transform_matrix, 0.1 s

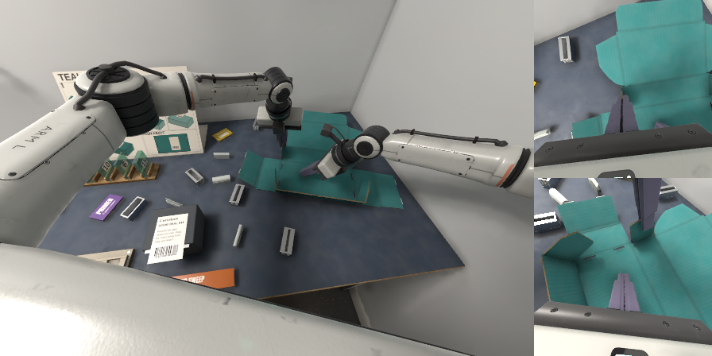R 567 -32 19, 27 47 -84, 88 -47 2, 0. L 651 63 68, 34 -8 -94, 1 -100 8, 2. Base. Head 12 52. Camera 142 15 506, 60 13 -79, 21 -98 0
right matrix: 0.386 0.883 0.268 0.567 0.750 -0.469 0.466 -0.032 0.537 0.021 -0.843 0.019; gripper: 0.000
left matrix: 0.941 0.009 0.337 0.651 0.036 -0.996 -0.076 0.063 0.335 0.084 -0.938 0.068; gripper: 0.002
base: 0.000 0.000 0.000
head: 0.209 0.909

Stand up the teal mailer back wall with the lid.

right matrix: 0.391 0.884 0.257 0.564 0.756 -0.468 0.458 -0.033 0.525 0.015 -0.851 0.004; gripper: 0.005
left matrix: 0.940 0.007 0.342 0.650 0.036 -0.996 -0.077 0.063 0.340 0.084 -0.937 0.067; gripper: 0.003
head: 0.207 0.907
